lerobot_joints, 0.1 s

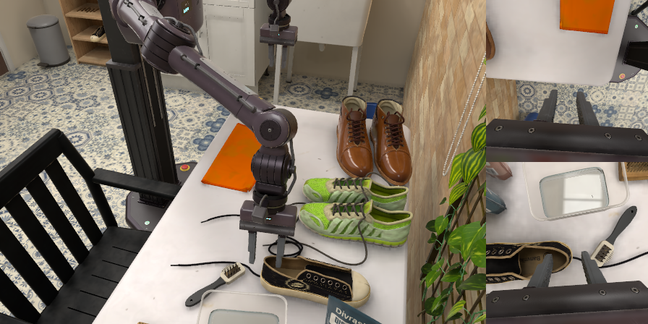R joints 89 47 -125 38 -62 7 -9, 557 -627 76, 4 -34 -94, -99 -12 0, 45. L joints 114 24 -112 115 -70 14 -91, 401 59 187, 0 0 -100, -100 0 0, 30. Torso joints 693. Camera 698 -1146 775, -26 73 -63, 95 32 -2
{"right_j1.pos": 89.0, "right_j2.pos": 47.4, "right_j3.pos": -124.9, "right_j4.pos": 38.0, "right_j5.pos": -61.7, "right_j6.pos": 7.0, "right_j7.pos": -9.2, "right_grip.pos": 41, "left_j1.pos": 113.5, "left_j2.pos": 23.6, "left_j3.pos": -112.1, "left_j4.pos": 114.8, "left_j5.pos": -70.0, "left_j6.pos": 14.3, "left_j7.pos": -90.5, "left_grip.pos": 27, "t1.pos": 693.2}

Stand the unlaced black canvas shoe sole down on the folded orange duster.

{"right_j1.pos": 84.4, "right_j2.pos": 44.4, "right_j3.pos": -125.1, "right_j4.pos": 31.3, "right_j5.pos": -59.1, "right_j6.pos": 10.3, "right_j7.pos": -10.2, "right_grip.pos": 41, "left_j1.pos": 113.5, "left_j2.pos": 23.6, "left_j3.pos": -112.1, "left_j4.pos": 114.8, "left_j5.pos": -70.0, "left_j6.pos": 14.3, "left_j7.pos": -90.5, "left_grip.pos": 27, "t1.pos": 693.2}
